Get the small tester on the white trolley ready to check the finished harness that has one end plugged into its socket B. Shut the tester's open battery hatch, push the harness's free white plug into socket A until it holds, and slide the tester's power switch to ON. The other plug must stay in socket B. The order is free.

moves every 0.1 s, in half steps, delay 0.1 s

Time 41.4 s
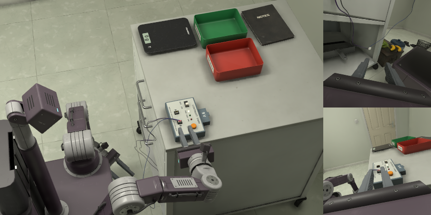C553 R518839483476524594597500524023e475805402 L460991515576534445442500419050e410904547

hold
hold
L501500498
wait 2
L502498499498496501476
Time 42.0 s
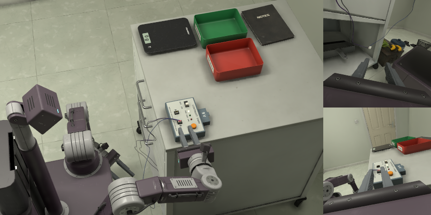C553 R518839483476524594597500524023e475806402 L461992515576534445442500419050e410905547

L507498496494490505500
L512498493489484509500
L517496493483478514500
L519496493481472515500
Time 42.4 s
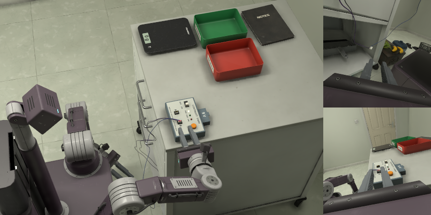C553 R518839483476524594597500524023e475806402 L463991514579534450449492414026e409904547

L519496491481470515500
L519494491481470515500
L521494492480470517500
L521496492478472516500
